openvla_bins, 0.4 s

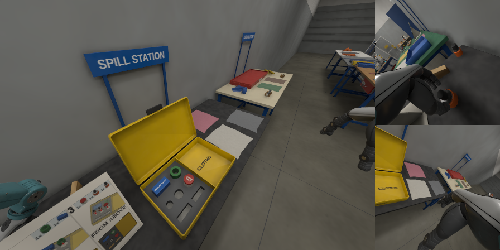R 393 53 316, 0 80 60, 17 -59 79, 96, tips 15 -12 123, 21 106 124, 4 106 125. L -625 429 491, 0 80 60, 64 -46 61, 47, tips 15 -16 124, 21 -78 125, 4 -78 125. Base. Camera 701, 0 -80 -60

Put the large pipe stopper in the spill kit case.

128 128 128 128 128 128 255 128 128 128 128 128 128 128 128 128 128 136 135 128 128 128 125 128 128 128 128 128 128 128 128 128 128 128 128
